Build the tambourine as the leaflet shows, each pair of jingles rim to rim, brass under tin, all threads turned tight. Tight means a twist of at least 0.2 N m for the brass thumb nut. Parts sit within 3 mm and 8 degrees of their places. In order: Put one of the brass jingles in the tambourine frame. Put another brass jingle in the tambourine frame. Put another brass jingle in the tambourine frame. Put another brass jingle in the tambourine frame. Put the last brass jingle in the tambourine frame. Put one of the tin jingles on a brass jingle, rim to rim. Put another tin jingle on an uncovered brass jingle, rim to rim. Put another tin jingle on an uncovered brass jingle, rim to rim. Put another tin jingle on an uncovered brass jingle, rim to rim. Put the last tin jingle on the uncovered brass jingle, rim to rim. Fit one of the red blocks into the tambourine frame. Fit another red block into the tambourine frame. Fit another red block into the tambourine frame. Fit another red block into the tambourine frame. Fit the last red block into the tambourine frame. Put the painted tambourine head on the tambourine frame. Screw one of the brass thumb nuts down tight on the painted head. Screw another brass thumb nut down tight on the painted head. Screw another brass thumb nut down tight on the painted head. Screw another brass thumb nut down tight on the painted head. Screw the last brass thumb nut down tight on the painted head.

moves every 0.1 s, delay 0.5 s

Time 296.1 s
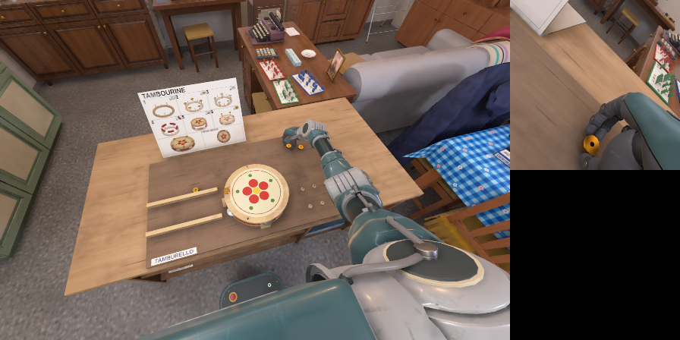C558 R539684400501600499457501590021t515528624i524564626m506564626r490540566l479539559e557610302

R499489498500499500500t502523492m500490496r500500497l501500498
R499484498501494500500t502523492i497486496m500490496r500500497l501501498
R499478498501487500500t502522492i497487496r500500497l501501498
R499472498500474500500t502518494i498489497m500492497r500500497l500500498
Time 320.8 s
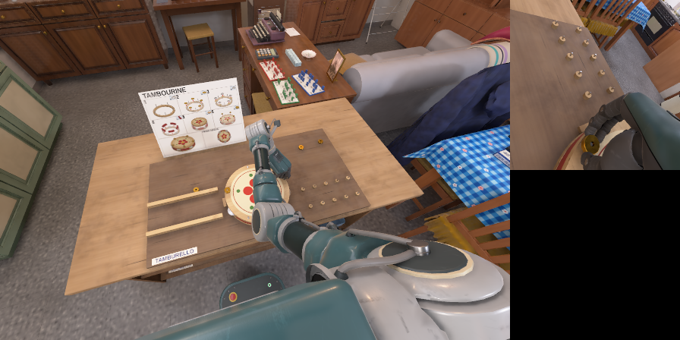C558 R524672353500600500577500437017t514530624i524562625m506562624r490543556l478542551e508619286

R499498500500499500500t501503500i500498500m500499500
R499498500500497500500t500499500i500501500m500501500
R499499500500492500500t500499500i500501500m500501500
R499499499500485499500t500498499i500501499m500502499e507510491
R498499499500473499500t500498500i500502500m500502500e520519483
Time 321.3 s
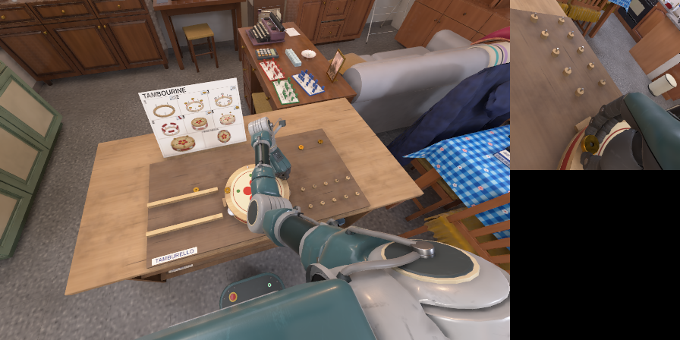C558 R523672353500600500570500429017t515530624i523562625m506561624r490543556l478542551e507617288

R498499498500462500500t500496500i500504500m500505500r500499502l500499501e537526477
R499499498500451500500i500504500m500505500r500498504l500499504e556528474
R499500497500444500500m500505500l501498506e562526472
R499501497499440500500i500501500m500502500r500499506l500500504
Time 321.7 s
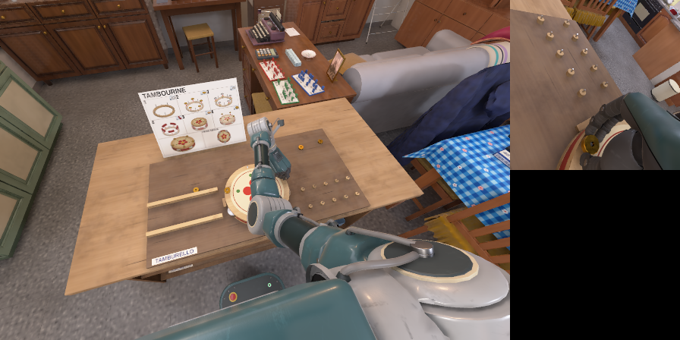C558 R523671353500600500575499434021t515528624i523565626m506563625r490543556l478542551e507618288

R499500497499440501500l500500503e558514470
R499499498500440501500m500499500r500500504
R500499499501440501500r500500502l500500502
R501499500501440501500r500500502
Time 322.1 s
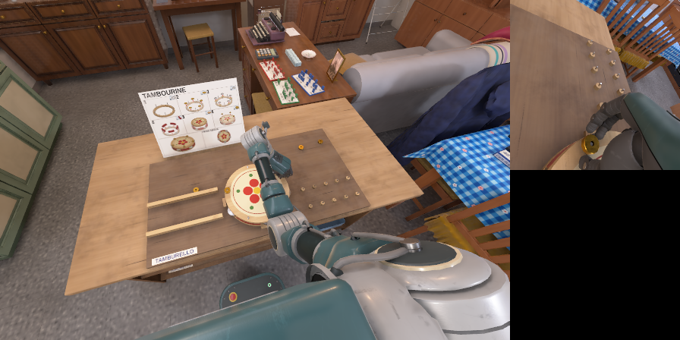C558 R523671353502600500599499483029t515525624i524569625m506569625r490541559l478541553e520627279

R502498501501440501500
R502497501501440501500l501499501
R502497501501440501500r500500501
R501497502500440501500
